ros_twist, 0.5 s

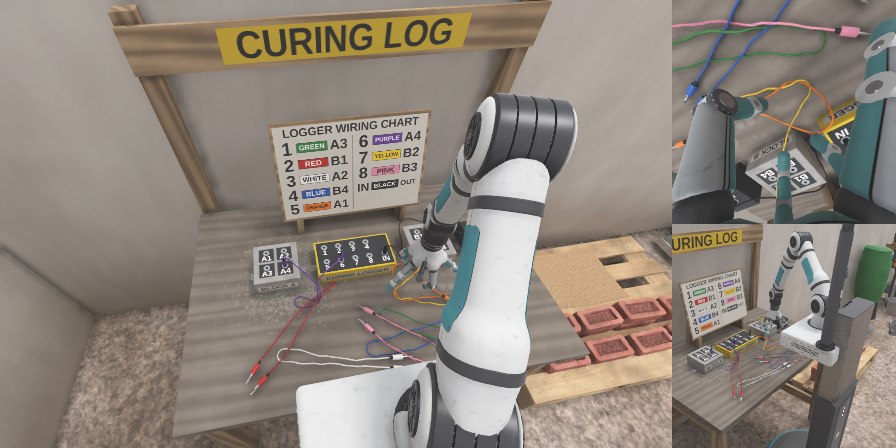R 476 -171 139, 0 0 -100, 100 2 0, 70, tips 0 -43 146, 113 -37 129, 25 35 145, -26 35 145, -113 -37 129. Base. Camera 19 172 976, 63 -12 -76, -18 -98 0

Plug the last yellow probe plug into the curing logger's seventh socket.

twist: {linear: {x: 0.009, y: -0.108, z: -0.021}, angular: {x: 0.00, y: 0.00, z: -0.91}}
gripper: {position: 0.048}
thumb: {thumb_x: 0.000, thumb_y: 0.024, thumb_z: -0.025}
index: {index_x: 0.000, index_y: 0.000, index_z: 0.000}
middle: {middle_x: -0.015, middle_y: -0.020, middle_z: -0.025}
ring: {ring_x: 0.015, ring_y: -0.020, ring_z: -0.025}
little: {little_x: 0.000, little_y: 0.000, little_z: 0.000}
cmd_vel: {linear: {x: 0.000, y: 0.000}, angular: {z: 0.000}}
